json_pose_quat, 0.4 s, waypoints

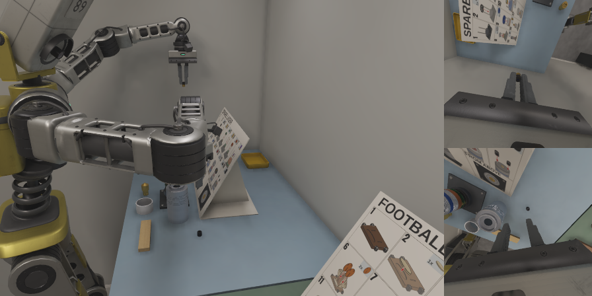R 380 -191 1021, 0 0 -100, 38 -93 0, 34. L 549 262 1233, 0 0 -100, -94 33 0, 10. Base. Camera 87 -863 1397, 47 81 -35, 87 -50 1
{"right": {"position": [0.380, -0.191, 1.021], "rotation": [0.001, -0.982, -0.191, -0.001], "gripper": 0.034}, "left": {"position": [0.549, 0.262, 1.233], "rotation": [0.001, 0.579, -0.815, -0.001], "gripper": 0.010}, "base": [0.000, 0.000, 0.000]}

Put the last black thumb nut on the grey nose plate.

{"right": {"position": [0.378, -0.225, 0.943], "rotation": [0.000, -0.867, -0.499, -0.001]}, "left": {"gripper": 0.000}}
